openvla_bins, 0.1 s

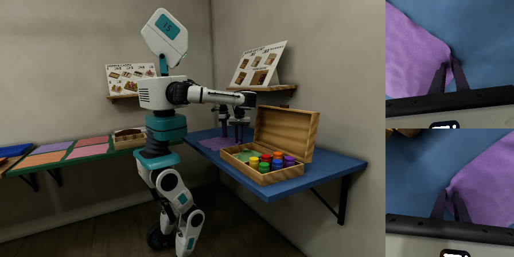R 312 86 1326, 6 96 27, -92 -5 38, 20. L 243 52 1490, 9 98 19, 38 -21 90, 20. Base. Camera 1234, -8 -97 -23

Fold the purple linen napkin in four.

130 128 127 128 128 128 40 129 127 130 128 128 128 40 128 128 128
